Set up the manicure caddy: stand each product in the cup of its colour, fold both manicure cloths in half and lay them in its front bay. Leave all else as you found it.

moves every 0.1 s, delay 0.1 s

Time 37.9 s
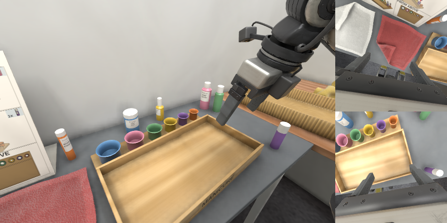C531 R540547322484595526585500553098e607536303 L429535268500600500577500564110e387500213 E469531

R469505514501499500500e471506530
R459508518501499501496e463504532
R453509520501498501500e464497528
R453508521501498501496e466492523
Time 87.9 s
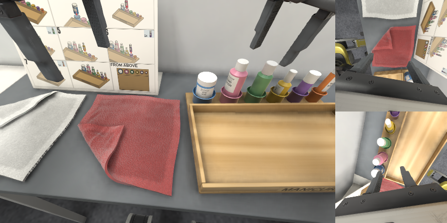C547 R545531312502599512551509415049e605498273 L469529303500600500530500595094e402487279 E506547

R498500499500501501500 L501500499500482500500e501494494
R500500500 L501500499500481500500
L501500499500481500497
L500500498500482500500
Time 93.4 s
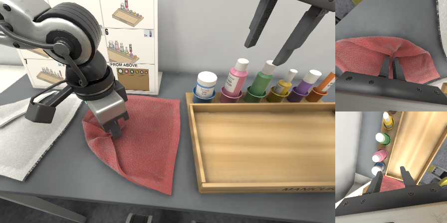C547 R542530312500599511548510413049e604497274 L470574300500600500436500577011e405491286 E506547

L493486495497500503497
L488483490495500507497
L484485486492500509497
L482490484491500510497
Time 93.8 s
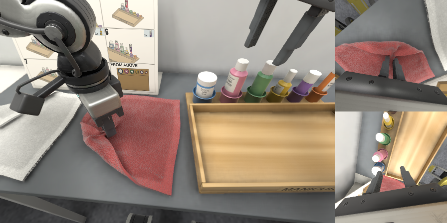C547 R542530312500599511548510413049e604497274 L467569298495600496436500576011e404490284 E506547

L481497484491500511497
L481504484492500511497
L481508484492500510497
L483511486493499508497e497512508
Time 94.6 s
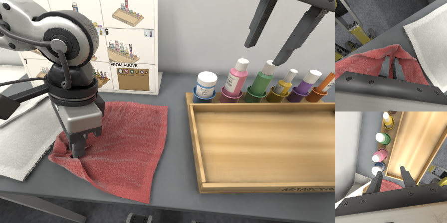C547 R542530312500599511548510413049e604497274 L454571287472593476435500576011e404492287 E506547

L500500500500500500497
L500499500500500500506
L499499499
L497498498501500500517
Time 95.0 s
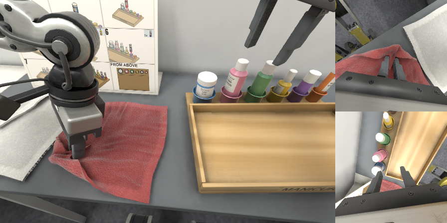C547 R542530312500599511548510413049e604497274 L454571286471593476435500576017e404492287 E506547

L496497497
L497496497500500500500
L498491498
L499486500
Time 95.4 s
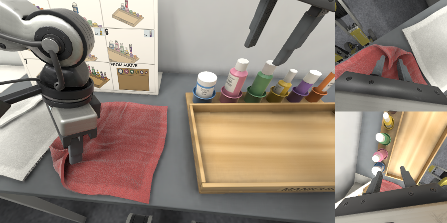C547 R542530312500599511548510413049e604497274 L453570285471593476435500576034e403492285 E506547

L500484500
L500485500
L500491500
hold
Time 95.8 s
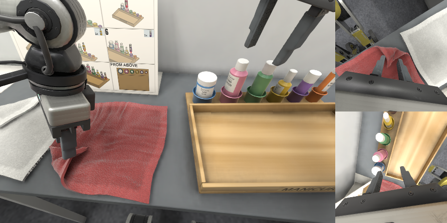C547 R542530312500599511548510413049e604497274 L453564285472593476436500576034e401491282 E506547

hold
R493505497500503501500 L499499502500502499500
R485510494499506501500 L498498504501505497503
R475517491498509502500e489496508 L496498506502508494500
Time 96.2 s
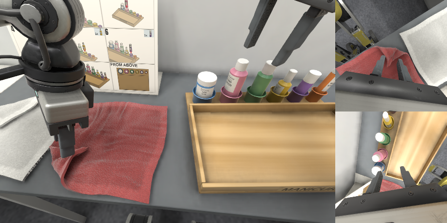C547 R541531311500599511547510412049e603497274 L452563285472593476436500577034e401491282 E506547

R466522488497512503500 L495499507502511493500
R461526485497514504500 L495500508502513493500
R458528484497515504500 L495501508502514492504
R458528484497515505500 L494502509503514491500
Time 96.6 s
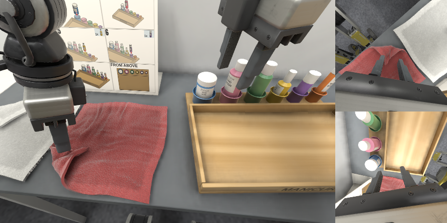C547 R528540306498600508531508405049e597497279 L451562288478596483449503586037e395494279 E506547

R457527484497515505500 L494502509503514491500
R458527485497515504500e470499515 L495501509503514492500
R458527485497515504500e468499514 L495501509502515491504
R459526485497515505500e468502513 L494502509502515491500
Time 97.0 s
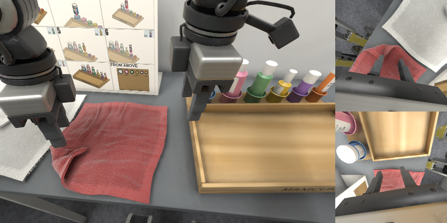C547 R509552299493600504509505401049e585497287 L448563292488599491469505595041e387501273 E506547

R463524486497514505500e470504511 L494502509503515491500
R472519490498511503500 L495502509503515491500
R481512493498507502500 L495501509503515491504
R490506497 L495501508503514492500
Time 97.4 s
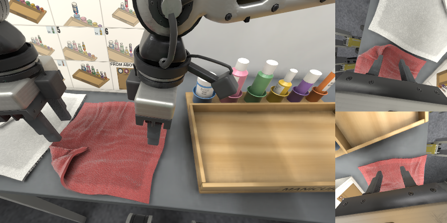C547 R494562294488599502489501401049e572497292 L446563296500600496492504600045e381509267 E506547

R497502499500501501500 L495501508502513492500
L496501506502510494500
L497501504501507496500
hold
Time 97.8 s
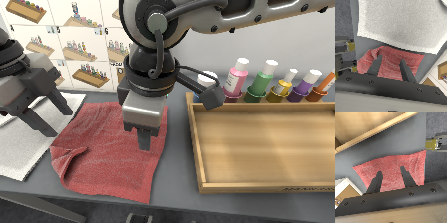C547 R491564293487599502485500401049e570498292 L444564300511599498511501599049e377516262 E506547

L500500500500501499500
hold
hold
hold
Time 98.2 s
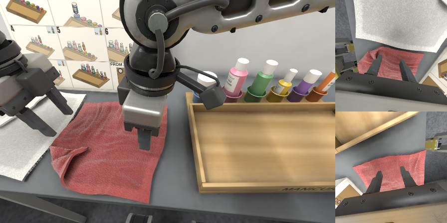C547 R491564293487599502486500401049e570498292 L443564300513599498515500599049e376517261 E506547

R501504501500498500500 L502504500500498500500
R501509502500496500500 L503509500500496500500
R502516503500495500500 L504516499500495500500e501498501
R501520502500495500500 L504520498500495500500e500500501
R501518501500497500500 L502517496500496500500e499504499
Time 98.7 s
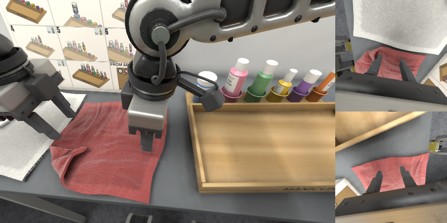C547 R492568294487599501490500400049e570500293 L445568300513599499510500600049e377517262 E506547

R500513501 L500513493e498509497
R500508500 L500509494e497510497
R500506500 L500507496
R500504500
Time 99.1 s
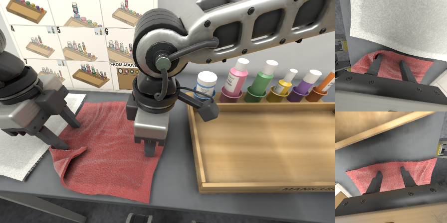C547 R492574294487599501493500400049e569503295 L445574298513599499506500600049e376520261 E506547

hold
hold
R501502500500500500493 L499502499499500500493
R502502500 L498502499
hold
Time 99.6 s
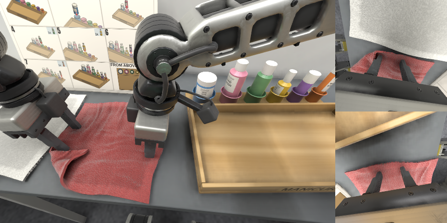C547 R492575294487599501493500400048e569504295 L445575297513599499506500600047e376521261 E506547

R502502500500500500493 L498502500500500501493
hold
R501503500500500499493 L499502500500500500493
hold
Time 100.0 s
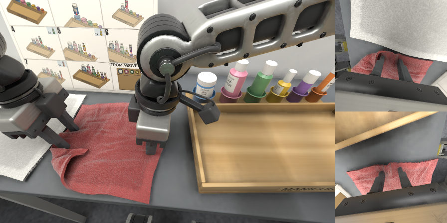C547 R492575294486599501493500400036e570504295 L445575297513599499506500600035e375521261 E506547

R501502500500500499493 L499502500500501500493
hold
R501502500500500500493 L499502500499500501493
hold
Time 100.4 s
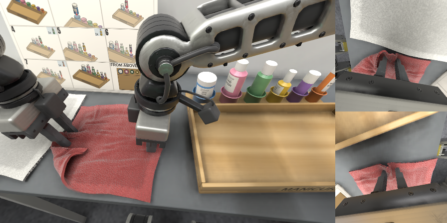C547 R492575294487599501493500400023e570504295 L445575297514599500507499600023e375521260 E506547

R501502500499500499493 L499502500500500500494
hold
R500503500500499500496 L500502500500500500496
hold
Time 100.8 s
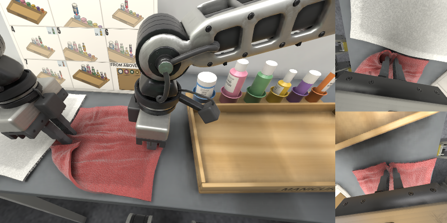C547 R492575294487599501493500400011e570504295 L445575297513599500507499600011e375521260 E506547

R501503500500500500497 L500502500499500500497
hold
hold
hold
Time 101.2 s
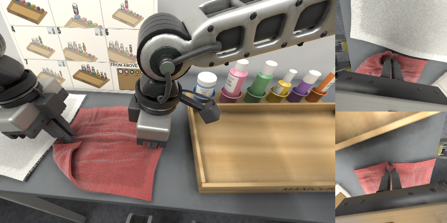C547 R492574294486599501494500400006e570504295 L445575297513599499506500600005e375521260 E506547

R500497501500500499497 L499495500
R500488501500500499504 L499487500500500500504
R500477501500500500504 L500476501
R501466500 L500466500
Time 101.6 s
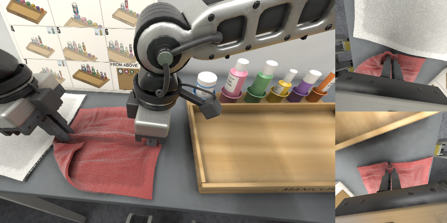C547 R492571294487599501494500400005e570503294 L444571297513599499506500600005e375521260 E506547

R501460500 L500460500
R500458500 L500458500
R500458500 L500458500e505482503
R502458500 L502458500e507478504
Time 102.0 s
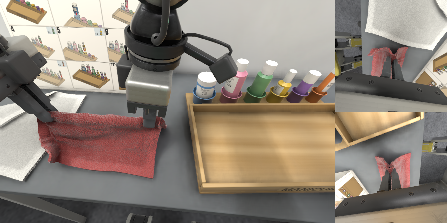C547 R493553294486599501493500400005e572496291 L445553297513599500506500600005e377516261 E506547

R509459501 L509460501
R519463503 L519464503
R533476505 L533476505
R544489507e538502486 L544488506
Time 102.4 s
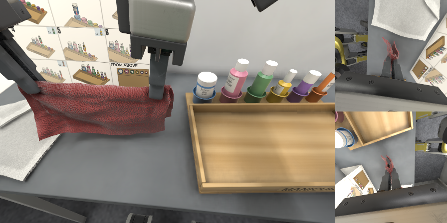C547 R498537295486599501493500400005e576491287 L450537298513599499506500600005e381506265 E506547

R550497508 L550496507
R552499507 L551500508e537470526
R551501507 L552501508e540472524
R551501508500499499500 L552501508e543477523
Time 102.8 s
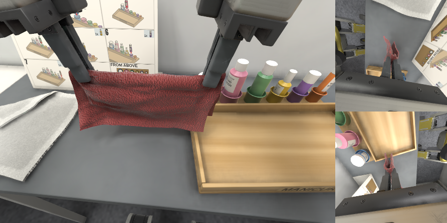C547 R520535298486599501493500400005e594494280 L472535301513599499507500600005e395492276 E506547

R551500508 L551501508e544482522
R551500508 L551500508e546485520
R551500508 L551500508500499500500e547487518
R551500508 L550501508e547491516
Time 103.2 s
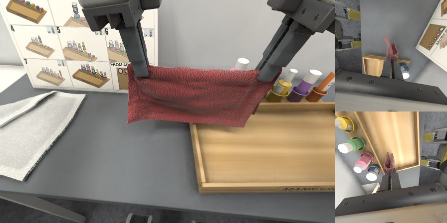C547 R542535301486599501494500400005e609501270 L494535304513599499506500600005e414483286 E506547

R546500507 L546501507e543495513
R539500505 L539501506e537497509
R528500504 L529500505
R519500503 L519501504
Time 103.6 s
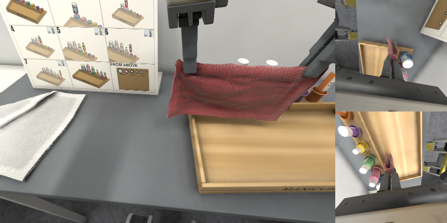C547 R561535304486599501494500400005e618507261 L512535306512599499506500600005e433480291 E506547

R509500502 L509500503
R503500501 L503500501
hold
hold
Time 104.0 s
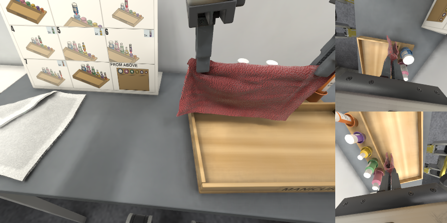C547 R564535304487599501494500400005e620509259 L516535307513599499506500600005e439480292 E506547

hold
hold
hold
B497500500
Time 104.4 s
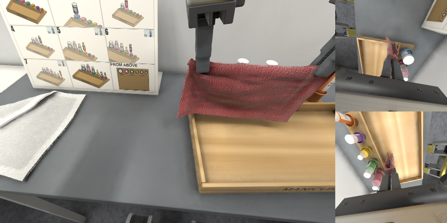C547 R564535304487599501494500400005e620509259 L516535307513599499506500600005e439480292 E506547

B490500499
B483500498
B483500499
hold
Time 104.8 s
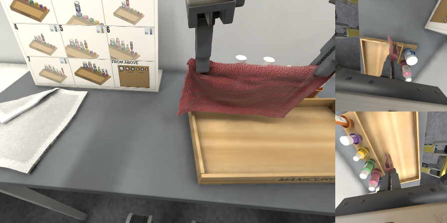C547 R564535304487599501494500400005e620509260 L516535307513599499506500600005e439480293 E506547

hold
hold
hold
hold
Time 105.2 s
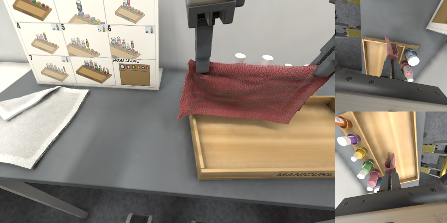C547 R564535304487599501494500400005e620509259 L516535307513599499506500600005e439480292 E506547

hold
hold
hold
hold
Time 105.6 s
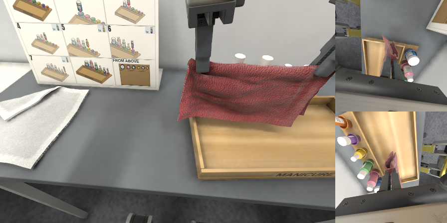C547 R564535304487599501494500400005e620509259 L516535307513599499506500600005e439480292 E506547

R506500502 L506500501
R513500504500499500500 L513500503500499500500
R523500507500498500500 L523500505500498500500
R531500510500498500500 L530500507500498500500
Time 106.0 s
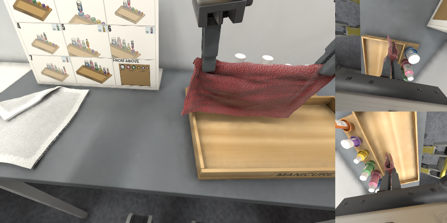C547 R568535306487599501495500400005e621509258 L520535308513599499505500600005e441480293 E506547

R538500513500498500500 L537500508500498500500
R542500514500497499500 L542500509500497500500
R540500513500497499500 L540500508500497500500
R535500510500498499500 L534500507500498499500
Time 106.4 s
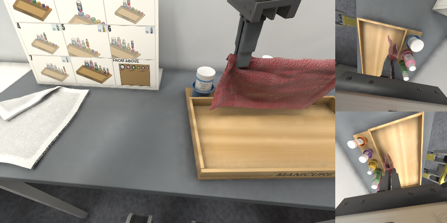C547 R584535311487599500499500400004e623513255 L536535312512599499501501600005e457482294 E506547

R525500507 L524500506501498499500
R516500506500499500500 L516500504
R508500503 L508500502
R503499501500499499500
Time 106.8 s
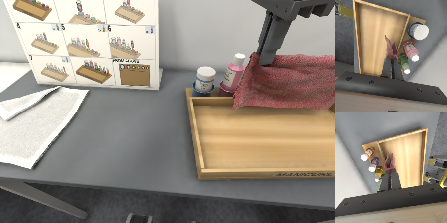C547 R594535314486599500501500400004e624514254 L546535314513599500499500600005e469486293 E506547

R500499500
hold
hold
hold
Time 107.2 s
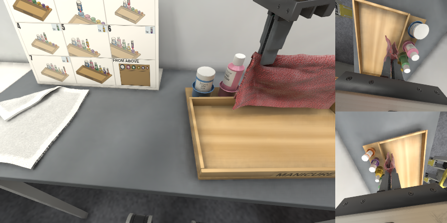C547 R594535314487599500501500400004e624514254 L546535314513599500499500600005e470486293 E506547

hold
hold
R500500501
hold
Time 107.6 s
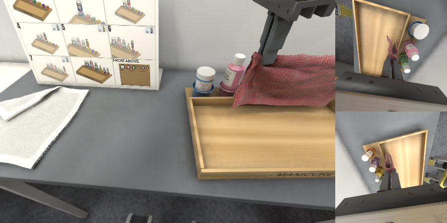C547 R594535314487599500501500400004e624514254 L546535314513599500499500600005e470486293 E506547

hold
hold
hold
hold
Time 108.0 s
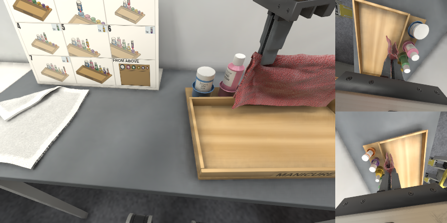C547 R594535315487599500501500400004e624514255 L546535314513599500499500600005e470486293 E506547

R500508498 L500507499
R500517497 L500516497e498501501
R501523494e506507488 L500523494e497502503
R501525490 L500525490e497502503
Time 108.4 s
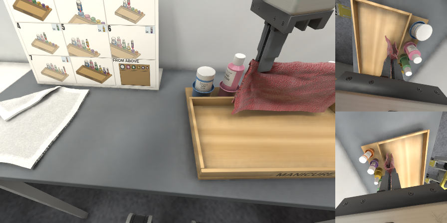C547 R594540314488599500501500400004e624515253 L546540313513599500499500600005e470486293 E506547

R500521483 L500521483e497499501
R500516476 L500516477
R501514473 L500514474
R501516475 L500516474
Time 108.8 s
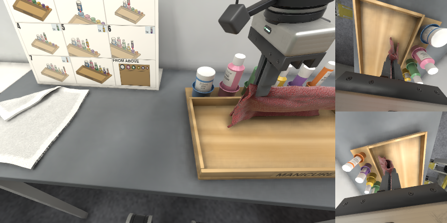C547 R594548305488599500501500400004e628519245 L546548305513599501499500600005e468486293 E506547

R500519478 L501519477
R500521479 L501521479
R501523480 L500523481
R501524481 L500523482
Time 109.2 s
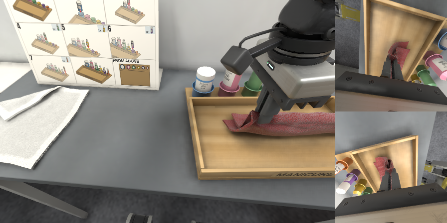C547 R595557296488599500501500400004e630524235 L546557295513599501499500600005e469485293 E506547

R500523483 L500523482
R500521484 L500522483
R500517487 L500518486
R501513490 L500513490
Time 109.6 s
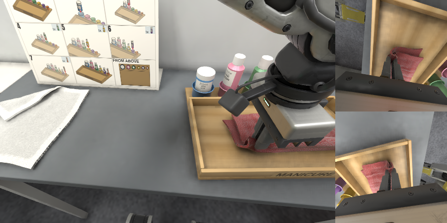C547 R595566288487599500501500400004e631528226 L546567288513599501499500600005e471486292 E506547

R501507494 L500507495e504499497
hold
hold
hold
